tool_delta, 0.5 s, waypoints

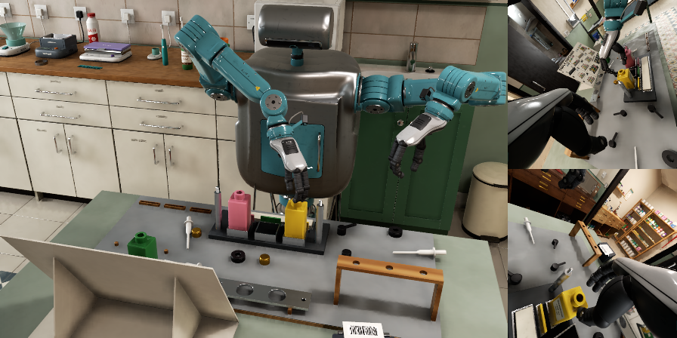R 99 662 1141, 1 100 0, 32 -1 -95, 42, tips 15 19 124, 24 75 125, 6 75 125. L 358 579 1104, 0 100 0, 86 0 51, 34, tips 15 -22 124, 23 -71 125, 6 -71 125. Base. Camera 834, 0 46 89, 100 0 0

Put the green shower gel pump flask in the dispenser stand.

R317502502501499498501t500500501i500500500m500500500 L500500501500500500499t500500500i500500500m500500500 B500500500
